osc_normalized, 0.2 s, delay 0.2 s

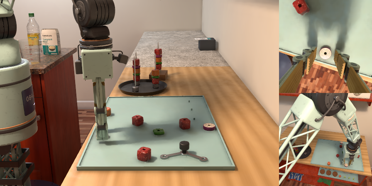R 567 -518 922, 0 1 -100, 19 -98 -1, 54. Base. Camera 745 -1412 1308, -7 95 -30, 100 6 -3

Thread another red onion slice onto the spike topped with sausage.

[0.000, 0.000, 0.000, 0.000, 0.000, 0.000, 0.38, 0.000, 0.000, 0.000]
